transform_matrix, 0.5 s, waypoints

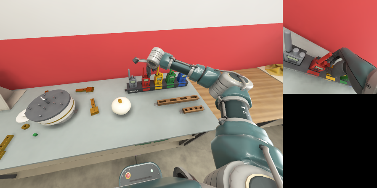R 653 -156 941, 1 0 -100, 99 -16 1, 6, tips 15 36 124, 24 59 126, 7 54 125, -10 43 56, -22 42 51. Base. Head -9 50. Camera 130 -16 1377, 63 -10 -77, -16 -99 0
matrix: 0.156 0.988 0.006 0.653 0.988 -0.156 -0.001 -0.156 0.000 0.007 -1.000 0.941; gripper: 0.006; thumb: 0.015 0.036 0.124; index: 0.024 0.059 0.126; middle: 0.007 0.054 0.125; ring: -0.010 0.043 0.056; little: -0.022 0.042 0.051
base: 0.000 0.000 0.000
head: -0.161 0.874

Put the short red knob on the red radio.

matrix: 0.156 0.988 0.006 0.654 0.988 -0.156 -0.001 -0.156 0.000 0.006 -1.000 0.938; gripper: 0.000; thumb: 0.017 0.049 0.120; index: 0.022 0.048 0.122; middle: 0.006 0.052 0.124; ring: -0.010 0.043 0.055; little: -0.021 0.041 0.051
